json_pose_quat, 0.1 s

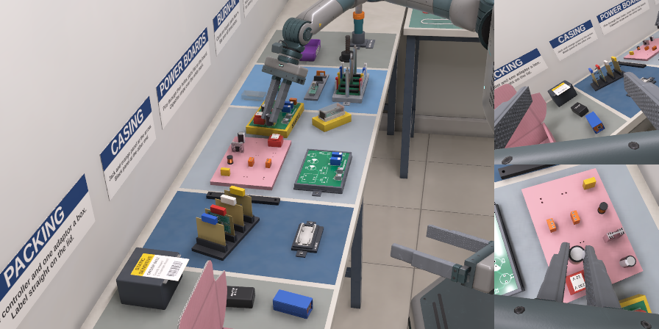R 701 -191 886, 34 41 -85, 78 -63 0, 20. L 381 593 1038, 82 -57 -7, -57 -77 -28, 128. Base. Camera 549 1652 1871, 11 -84 -53, -99 -8 -7
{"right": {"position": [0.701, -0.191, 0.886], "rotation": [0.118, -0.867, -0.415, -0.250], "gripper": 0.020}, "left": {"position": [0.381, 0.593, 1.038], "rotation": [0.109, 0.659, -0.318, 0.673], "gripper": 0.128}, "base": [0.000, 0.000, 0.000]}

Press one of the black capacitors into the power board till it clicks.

{"right": {"position": [0.679, -0.169, 0.889], "rotation": [0.097, -0.904, -0.329, -0.257], "gripper": 0.000}, "left": {"position": [0.381, 0.592, 1.038], "rotation": [0.108, 0.658, -0.318, 0.673]}}
